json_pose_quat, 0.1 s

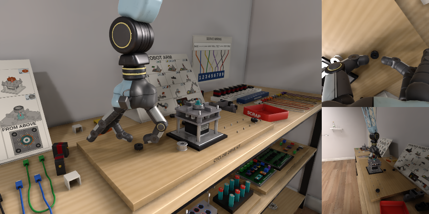R 526 505 46, 0 0 -100, 71 70 0, 30, tips 0 -28 158, 30 125 156, 0 25 160, -30 122 159. Camera 73 726 293, 80 -53 -29, -55 -83 -1
{"arm": {"position": [0.526, 0.505, 0.046], "rotation": [0.000, 0.386, 0.922, -0.002], "gripper": 0.030, "thumb": [0.000, -0.028, 0.158], "index": [0.030, 0.125, 0.156], "middle": [0.000, 0.025, 0.160], "ring": [-0.030, 0.122, 0.159]}}

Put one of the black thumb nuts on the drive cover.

{"arm": {"position": [0.525, 0.505, 0.033], "rotation": [0.001, 0.386, 0.922, 0.000], "middle": [0.000, 0.025, 0.161], "ring": [-0.030, 0.125, 0.156]}}
